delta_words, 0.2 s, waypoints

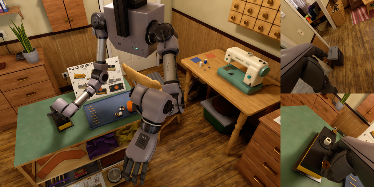R -583 953 892, 0 100 0, -49 0 87, 18, tips 14 30 124, 22 64 125, 5 62 124, -12 42 56, -28 40 51. L -38 579 328, 0 100 0, 57 0 82, 96, tips 15 12 123, 26 -105 124, 5 -106 125, -16 -106 122, -40 -102 103. Base. Camera 1050, -3 65 76, 100 5 0

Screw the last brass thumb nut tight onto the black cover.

R left 1 up 1 away 1 cw 3 close 15t504526490i499487496m500489494r500500500l500499500 L right 0 tipaway 0 B500500500
